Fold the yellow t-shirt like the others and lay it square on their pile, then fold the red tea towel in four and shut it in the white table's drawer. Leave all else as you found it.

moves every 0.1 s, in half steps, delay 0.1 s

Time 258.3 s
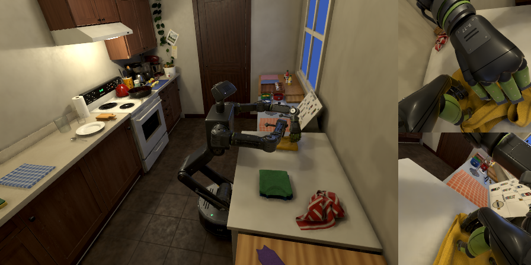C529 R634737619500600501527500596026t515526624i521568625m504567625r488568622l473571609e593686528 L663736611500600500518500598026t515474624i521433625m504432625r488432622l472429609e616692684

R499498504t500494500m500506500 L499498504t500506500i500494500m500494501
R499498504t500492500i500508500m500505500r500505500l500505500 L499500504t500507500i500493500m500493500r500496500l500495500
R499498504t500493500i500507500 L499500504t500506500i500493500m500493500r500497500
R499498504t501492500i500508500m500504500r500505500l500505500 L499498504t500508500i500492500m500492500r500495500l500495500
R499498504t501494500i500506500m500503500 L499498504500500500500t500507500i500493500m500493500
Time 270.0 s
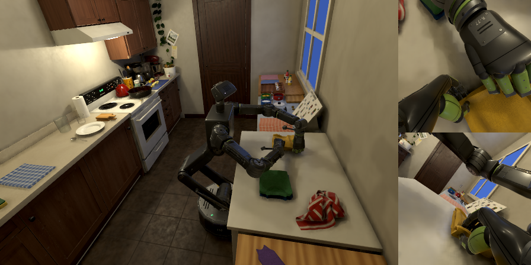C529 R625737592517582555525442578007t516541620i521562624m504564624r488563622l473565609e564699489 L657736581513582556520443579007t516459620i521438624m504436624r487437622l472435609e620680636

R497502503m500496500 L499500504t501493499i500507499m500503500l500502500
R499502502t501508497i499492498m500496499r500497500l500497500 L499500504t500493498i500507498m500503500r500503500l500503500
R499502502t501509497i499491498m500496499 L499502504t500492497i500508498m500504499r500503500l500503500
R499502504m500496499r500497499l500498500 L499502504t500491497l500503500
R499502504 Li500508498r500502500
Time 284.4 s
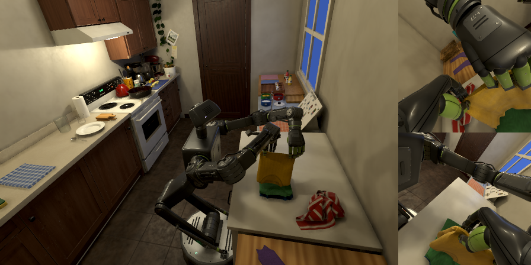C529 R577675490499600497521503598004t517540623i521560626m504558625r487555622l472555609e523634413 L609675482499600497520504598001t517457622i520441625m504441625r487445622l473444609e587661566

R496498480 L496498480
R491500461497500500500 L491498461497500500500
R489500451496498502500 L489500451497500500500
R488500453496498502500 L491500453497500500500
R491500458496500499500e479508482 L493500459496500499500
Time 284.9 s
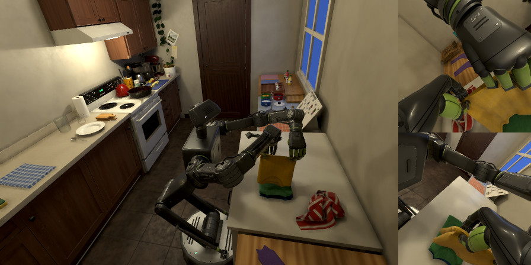C529 R576676483498600495521505598004t517540623i521559626m504558625r487555622l472555609e520637409 L608675475499600495520505598001t517457622i520441625m504441625r487446622l473444609e586660560

R491500464496500499500e480504486 L493498465494500500500
R492498469496498502500e483504489 L495500469
R492500472496498502500 L493502471497500500500
R494502474 L494502474496500499500
R495502478497500500500 L495500478
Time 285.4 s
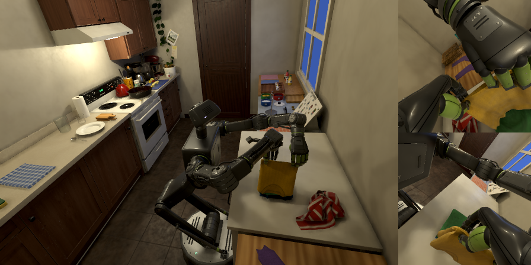C529 R574676472498600492520508598004t517540623i521559626m504558625r487555622l472555609e515639405 L606676464498600493520508598001t517457622i520441625m504441625r487446622l473444609e584660551

R495502485497500500500 L497502485497500500500
R496502489496500499500 L498502490496500502500
R495504493494500500500 L498504493
R495506496 L498506496497500500500
R497512497497500500500 L498512496496500499500
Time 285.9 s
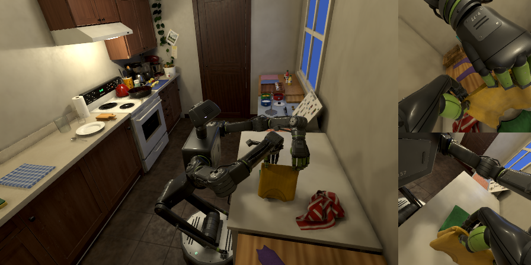C529 R574678467498599489520511597004t517540623i521559626m504558625r487554622l472555609e513640403 L606677459497599490520511597001t517457622i520441625m504441625r487446622l473444609e583661548

R497516497497500500500 L497516497
R497520497 L498518499497498500500
R498522499497500500500 L498520499
R499522502 L499522502497500500500
R497522503497500500500e500502500 L499522502e505512510
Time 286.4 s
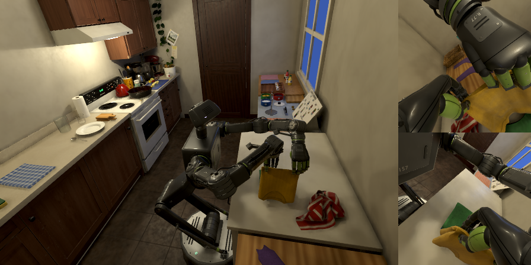C529 R573683465497599487520513597004t517540623i521559626m504558625r487554622l472555609e513642402 L605682457497599487520513597001t517457621i520441625m504441625r487446622l473444609e585665549

R497514503 L499514504
R497502503 L497502503
hold
hold
hold
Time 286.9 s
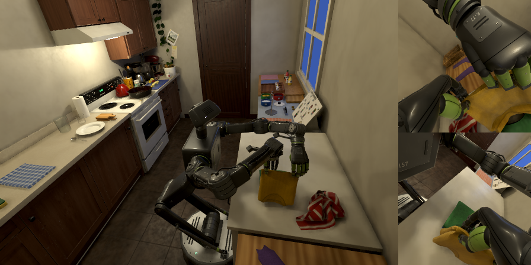C529 R573686465497599486520514597004t517540623i521559626m504558625r487554622l472555609e513643402 L605685457497599486520514597001t517457621i520441625m504441625r487446622l473444609e585667550

hold
hold
hold
hold
hold
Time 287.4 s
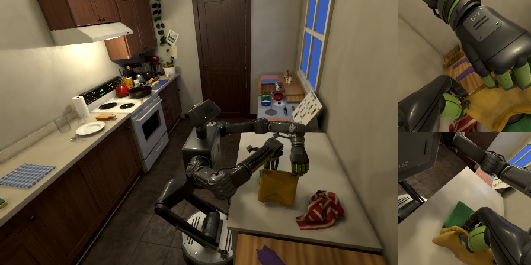C529 R573686465497599486520514597004t517540623i521559626m504558625r487554622l472555609e513643402 L605685457497599487520514597001t517457621i520441625m504441625r487446622l473444609e585667550

hold
hold
hold
hold
hold
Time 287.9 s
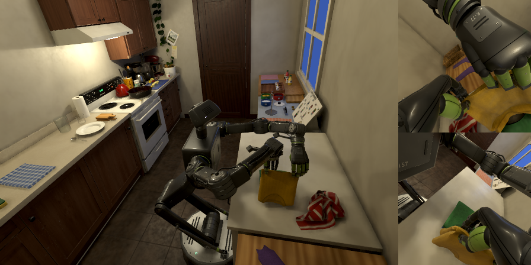C529 R573686465497599486520514597004t517540623i521559626m504558625r487554622l472555609e513643402 L605685457497599487520514597001t517457621i520441625m504441625r487446622l473444609e585667550

hold
R500498513499500502500 L501496511497500500500
R502496523496500502500 L503496521496500502500
R504496527494500500500 L505498531496500502500
R504496529494500500500 L504498532494500500500
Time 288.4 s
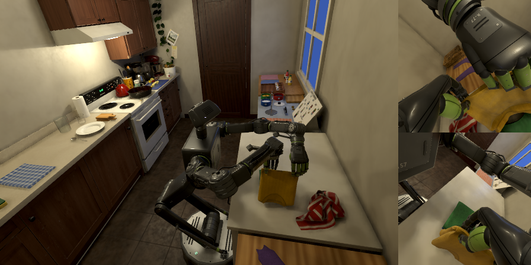C529 R574686467496599485520516597004t517540623i521559626m504558625r487554622l472555609e515641403 L606685459497599485520515597001t517457621i520441625m504441625r487446622l473444609e586668553

R502496531494500500500 L504498532494500500500
R504498532494500500500 L504498532493500502500
R504500532494500500500e520480525 L506500534493500502500
R504502535493500502500 L507502538493500502500
R504502538493502502500 L507502541493500502500
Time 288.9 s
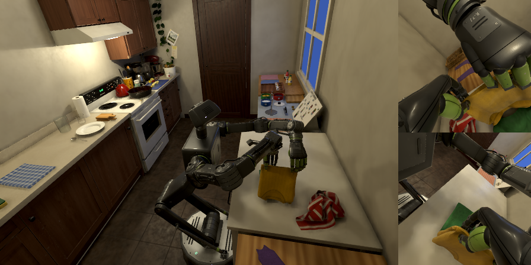C529 R575686475496598480519521596004t517540623i521559626m504558625r487554622l472555609e520637409 L607685467496598480520520596001t517457621i520441625m504441625r487446622l473444609e588672562

R506504539493500502500 L506506542493500502500
R505506541492500501500i500488496 L505508541492500501500
R505508541492500501500 L505508541490500502500
R506508542492500501500e526482540 L506510542492500503500
R506510542492500501500m500495498e526482543 L506512542492500503500e498520543
